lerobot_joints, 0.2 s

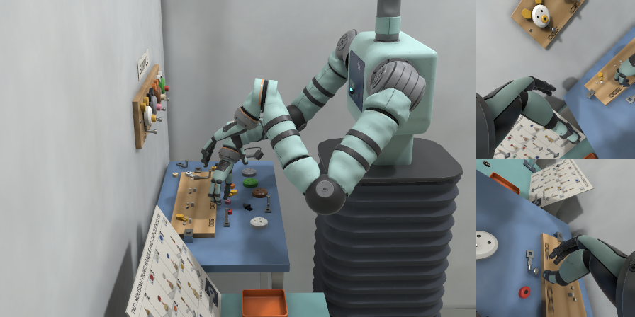R joints 33 18 -44 91 56 -73 18, 447 4 906, 2 0 -100, 60 80 1, 23, tips 13 22 104, 20 59 105, 5 57 105. L joints 33 33 -21 128 79 -139 98, 431 176 1094, 0 0 -100, -100 0 0, 81, tips 13 10 103, 18 -89 104, 3 -90 105. Torso joints 372. Base. Camera 411 1533 1639, -1 -93 -37, -100 1 -1
{"right_j1.pos": 33.4, "right_j2.pos": 18.2, "right_j3.pos": -43.5, "right_j4.pos": 90.8, "right_j5.pos": 56.3, "right_j6.pos": -72.9, "right_j7.pos": 18.5, "right_grip.pos": 29, "right_thumb_x.pos": 12.9, "right_thumb_y.pos": 22.4, "right_thumb_z.pos": 103.9, "right_index_x.pos": 19.9, "right_index_y.pos": 59.3, "right_index_z.pos": 105.2, "right_middle_x.pos": 5.1, "right_middle_y.pos": 57.0, "right_middle_z.pos": 104.9, "left_j1.pos": 33.2, "left_j2.pos": 32.8, "left_j3.pos": -20.7, "left_j4.pos": 127.7, "left_j5.pos": 79.4, "left_j6.pos": -139.2, "left_j7.pos": 97.7, "left_grip.pos": 100, "left_thumb_x.pos": 12.8, "left_thumb_y.pos": 10.3, "left_thumb_z.pos": 103.3, "left_index_x.pos": 17.8, "left_index_y.pos": -89.0, "left_index_z.pos": 104.3, "left_middle_x.pos": 3.4, "left_middle_y.pos": -89.5, "left_middle_z.pos": 105.3, "t1.pos": 371.8, "forward.pos": 0.0, "left.pos": 0.0, "turn_left.pos": 0.0}

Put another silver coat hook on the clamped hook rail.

{"right_j1.pos": 32.0, "right_j2.pos": 19.3, "right_j3.pos": -44.2, "right_j4.pos": 94.0, "right_j5.pos": 57.2, "right_j6.pos": -74.4, "right_j7.pos": 18.9, "right_grip.pos": 32, "right_thumb_x.pos": 12.9, "right_thumb_y.pos": 20.3, "right_thumb_z.pos": 104.0, "right_index_x.pos": 19.9, "right_index_y.pos": 58.8, "right_index_z.pos": 105.9, "right_middle_x.pos": 5.1, "right_middle_y.pos": 57.3, "right_middle_z.pos": 105.0, "left_j1.pos": 33.3, "left_j2.pos": 32.7, "left_j3.pos": -20.7, "left_j4.pos": 127.5, "left_j5.pos": 79.2, "left_j6.pos": -139.1, "left_j7.pos": 97.5, "left_grip.pos": 100, "left_thumb_x.pos": 12.8, "left_thumb_y.pos": 10.3, "left_thumb_z.pos": 103.3, "left_index_x.pos": 17.8, "left_index_y.pos": -89.0, "left_index_z.pos": 104.3, "left_middle_x.pos": 3.4, "left_middle_y.pos": -89.5, "left_middle_z.pos": 105.3, "t1.pos": 371.8, "forward.pos": 0.1, "left.pos": 0.1, "turn_left.pos": 0.0}
